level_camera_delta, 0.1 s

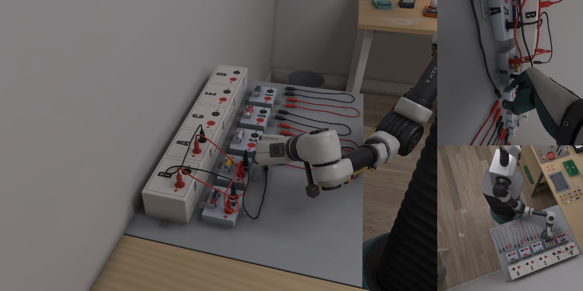R 119 717 829, 1 71 71, -100 0 1, 13, tips 15 27 125, 15 67 126, 6 43 74, -10 41 66, -21 39 59. Base. Camera 1576, -1 63 78, 100 2 0

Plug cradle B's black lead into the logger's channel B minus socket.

R500506500500501500499t500500500i500500500m500500500r500500499l500500500 B500500500
